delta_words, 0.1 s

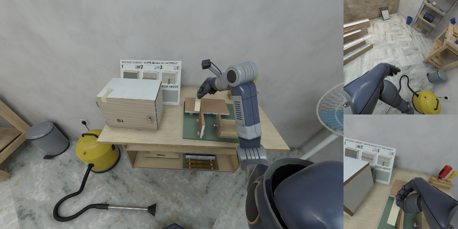R 134 357 512, -43 90 11, 21 -2 98, 0, tips 15 43 124, 23 53 125, 6 54 125, -10 43 56, -22 42 51. L -510 310 46, -32 62 72, 67 -39 63, 96, tips 15 12 123, 21 -106 124, 4 -106 125, -13 -107 122, -28 -104 102. Base. Head -20 43. Camera 599, 0 68 73, 100 0 0

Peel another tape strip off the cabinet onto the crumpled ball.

R right 50 down 14 away 10 tipnear 2 cw 2t502513495i499493497m500494497r500500500l500500500 L right 0 B500500500
